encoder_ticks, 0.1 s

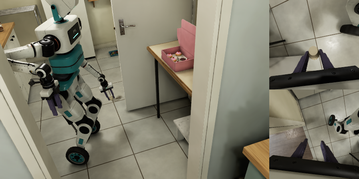R joints 75 132 -86 131 93 -78 -1, 160 -510 902, 0 0 -100, 0 100 0, 55. L joints -14 5 5 51 2 -26 105, 211 334 365, 19 10 -98, -92 -34 -22, 43. Torso joints 347. Base. Camera 801 -1443 1679, -16 82 -56, 99 13 -9
2905,3545,1069,3536,3105,1157,2038,55,1893,2104,2109,2624,2071,1754,3247,43,347,0,0,2048

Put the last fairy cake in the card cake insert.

2903,3519,1086,3524,3124,1143,2051,58,1883,2099,2104,2657,2064,1750,3241,42,347,0,0,2048
